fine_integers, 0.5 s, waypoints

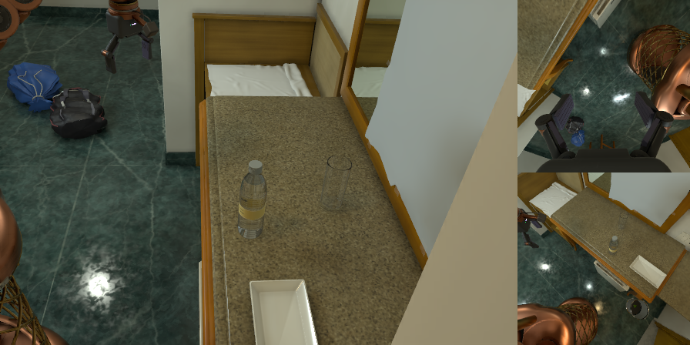R 106 576 337, 0 0 -100, 0 -100 0, 96. Camera 1000 -93 889, -46 63 -62, 77 63 7
10573,57552,33655,31415,4,4,9600

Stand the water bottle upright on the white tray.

12991,57418,33254,31567,782,852,9600
